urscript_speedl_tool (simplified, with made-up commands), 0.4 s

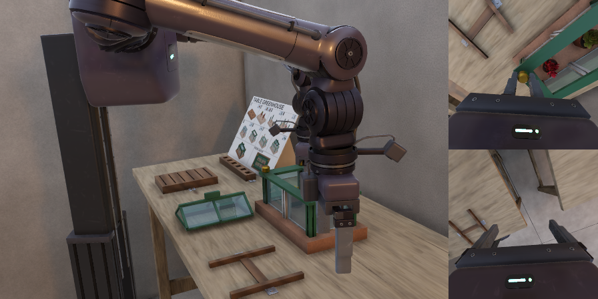R 145 318 578, 0 100 0, 0 0 -100, 110. L 192 381 986, 0 100 0, 40 0 92, 24. Base. Camera 1391, -2 27 96, 100 7 0

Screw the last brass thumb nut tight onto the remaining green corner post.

right: speedl(in_tool([0.000, 0.000, 0.000, 0.00, 0.00, 0.00]), a=5)
right: rq_move(0)
left: speedl(in_tool([0.000, 0.001, 0.026, 0.00, 0.00, -0.02]), a=5)
left: rq_move(255)
set_base([0.000, 0.000, 0.000])
